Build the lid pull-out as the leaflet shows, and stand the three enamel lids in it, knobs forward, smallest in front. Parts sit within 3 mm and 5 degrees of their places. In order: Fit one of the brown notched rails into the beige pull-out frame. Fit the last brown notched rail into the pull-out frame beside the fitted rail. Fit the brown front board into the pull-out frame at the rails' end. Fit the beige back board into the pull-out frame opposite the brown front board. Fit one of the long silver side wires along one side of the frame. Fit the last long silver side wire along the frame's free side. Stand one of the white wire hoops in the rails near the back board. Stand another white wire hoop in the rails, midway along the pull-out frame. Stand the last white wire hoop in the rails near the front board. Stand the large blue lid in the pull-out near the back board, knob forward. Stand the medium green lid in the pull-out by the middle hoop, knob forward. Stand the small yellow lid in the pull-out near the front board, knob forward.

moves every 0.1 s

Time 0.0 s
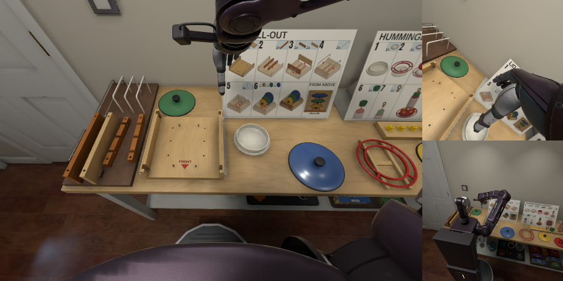C557 R508562334500600500498500600080t513490603i518589604m503590605r489590602l476588586e569496287 E499557

R499500499
hold
Ri501500500r500491501l500498501
Rm501500500r500464495l502480506
Ri502500500m502500500r502447473l505455497
Rr502458456l506449473
Rr502481463l503469461
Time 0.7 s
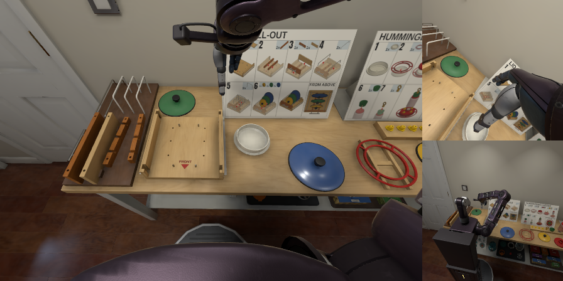C557 R508562334500600500498500600080t513490603i520589604m505590605r491536576l481542582e569496287 E499557

Rl502491469
Rl500500489
Rr500501496l501500496
R498498500r500500498
R498494500e499495500
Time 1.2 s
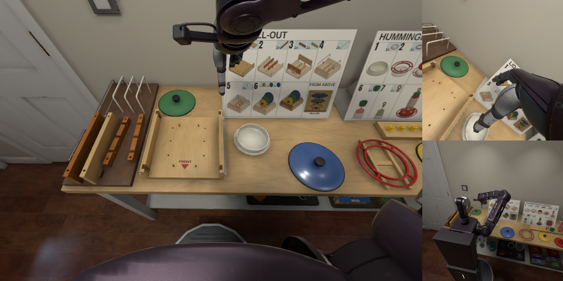C557 R508562334500600500498500600080t513489603i520589604m505590605r491533556l482532551e569496287 E499557

R499489499r500500499e500488500
R499483499e500482500
R499479499e500480500
R499475499e501478499
R499472499e501477498
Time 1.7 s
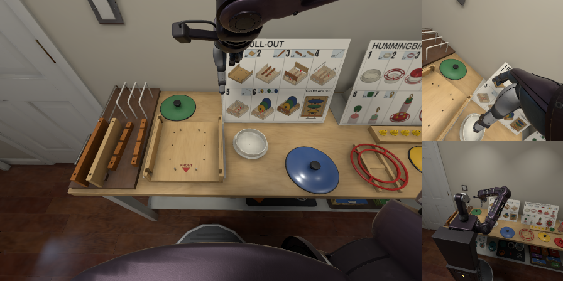C557 R508561334500600500498500600080t513489603i520589604m505590605r492533556l482532551e569496286 E499557

R498474499e500477499
R498477499e500478500
R498478499e500478501
R499478500e500477500
R499477500e500477500
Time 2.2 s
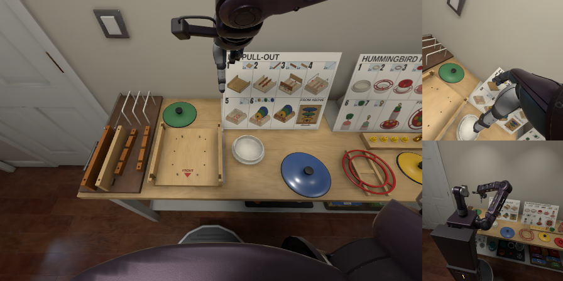C557 R508560334500600500498500600080t513489603i520589604m505590605r492533556l482532551e569496286 E499557

R498478499e500478500
R498478499e500479500
R499479499e500479500
R499478499e500478500
R499478499e500478500
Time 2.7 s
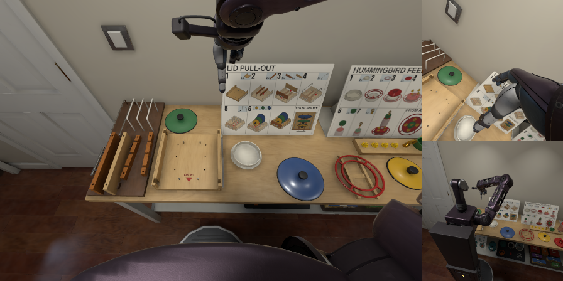C557 R508560334500600500498500600080t513489603i520589604m505590605r492533556l482532551e569495286 E499557

R498479499e499478501
R498478499e499478501
R498477499e500478500
R499477500e500478500
R499478500e500478500
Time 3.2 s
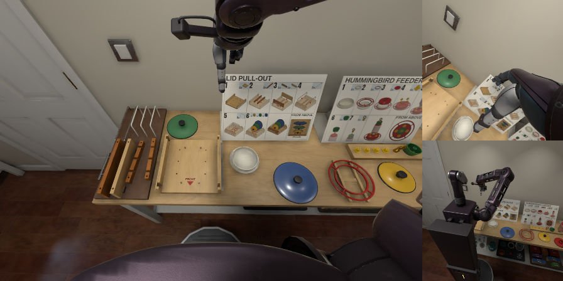C557 R508560334500600500498500600080t513489603i520589604m505590605r492533556l482532551e569495286 E499557

R499479499e500478500
R498480499e500479501
R498482499e499479502
R498487499e499483502
R499493499e500491501
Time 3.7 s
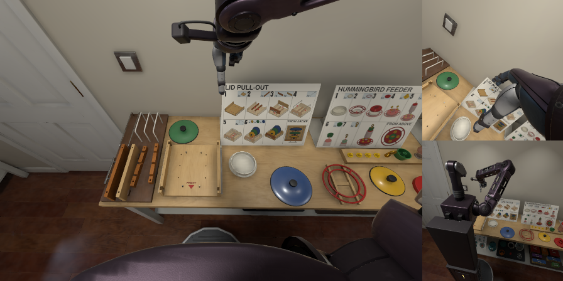C557 R508562334500600500498500600080t513489603i520589604m505590605r492533556l482532551e569496287 E499557

hold
hold
hold
hold
E497499
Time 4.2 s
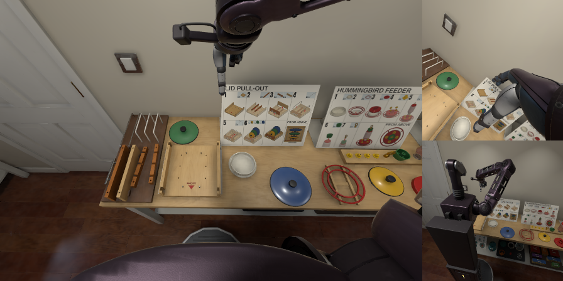C557 R508562334500600500498500600080t513489603i520589604m505590605r492533556l482532551e569496287 E499557

E482496
E454489
E419481
E388473
E366468
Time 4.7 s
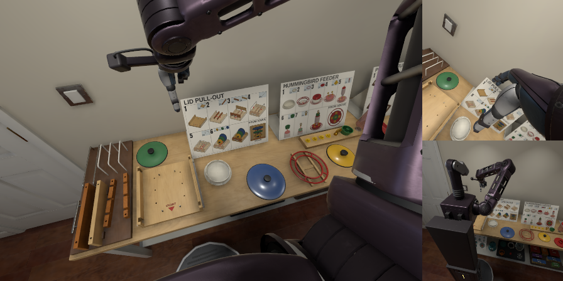C552 R474564328500600500464500593080t513489603i520589604m505590605r492533556l482532551e547497304 E480552

E356465
E359466
E376470
E405477
E440486
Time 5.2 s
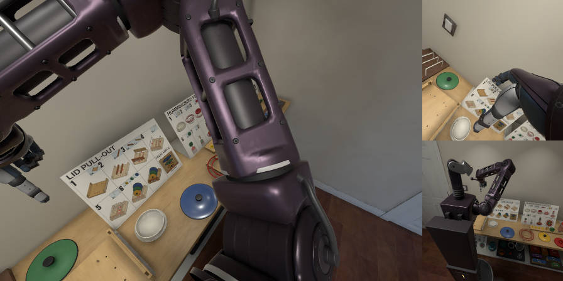C543 R420567288500600500414500552080t513489603i520589604m505590605r492533556l482532551e493501314 E442543

hold
hold
hold
hold
hold
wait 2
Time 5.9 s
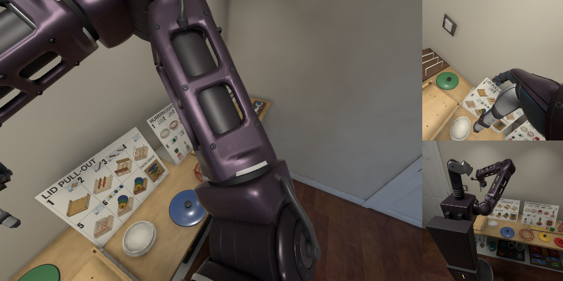C542 R417567282500600500411500546080t513489603i520589604m505590605r492533556l482532551e487501313 E438542

B501505504
B503513511
B505524520
B507535528
B509545535
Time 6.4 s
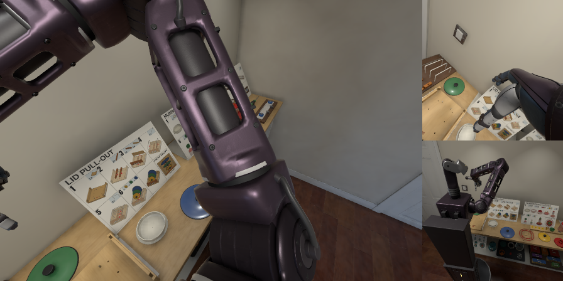C543 R416567280500600500411500546080t513489603i520589604m505590605r492533556l482532551e488501313 E438542

B510552541
B511559548
B512564552
B512567554
B512569555
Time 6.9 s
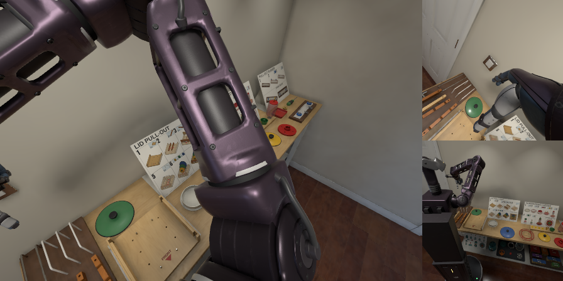C543 R416567281500600500411500546080t513489603i520589604m505590605r492533556l482532551e491501315 E438542

B512568555
B512566553
B511562550
B510556545
B509548539
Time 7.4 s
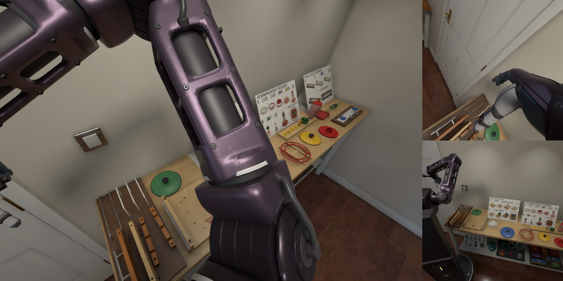C542 R417567282500600500411500546080t513489603i520589604m505590605r492533556l482532551e491501316 E438542

B508540532
B506530524
B505521517
hold
hold
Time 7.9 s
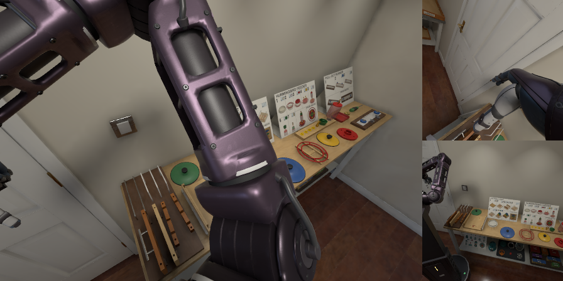C542 R417567282500600500411500546080t513489603i520589604m505590605r492533556l482532551e488501314 E438542

hold
hold
hold
hold
R498500496
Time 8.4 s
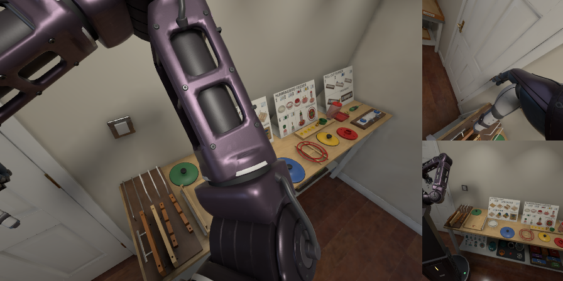C542 R417567281500600500411500546080t513489603i520589604m505590605r492533556l482532551e487501313 E438542

hold
hold
hold
hold
E502505
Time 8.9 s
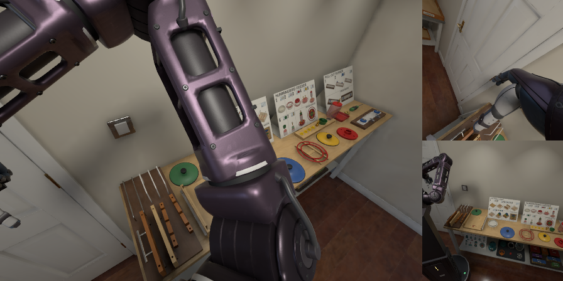C542 R417567282500600500411500546080t513489603i520589604m505590605r492533556l482532551e487501313 E438542

E509524
E519549
E525566
E523561
hold
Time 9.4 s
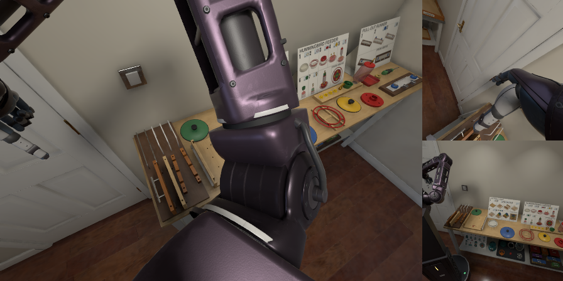C557 R422562293500600500416500554080t513489603i520589604m505590605r492533556l482532551e495496317 E443557

hold
hold
hold
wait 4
R499501497500499500500
R499503496499497499500
